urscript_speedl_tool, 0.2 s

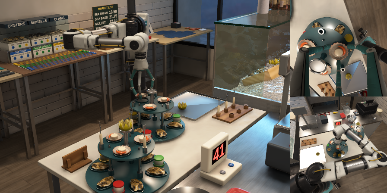R -36 645 1711, -1 100 0, 11 0 99, 64, tips 0 -38 199, 33 19 200, -33 19 200. Base. Camera 820, -1 36 93, 100 2 0

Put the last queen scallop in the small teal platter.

speedl(in_tool([0.000, 0.000, 0.000, 0.00, 0.00, 0.00]), a=5)
rq_move(183)
set_thumb([0.000, 0.000, 0.000])
set_index([0.000, 0.000, 0.000])
set_middle([0.000, 0.000, 0.000])
set_base([0.000, 0.000, 0.00])
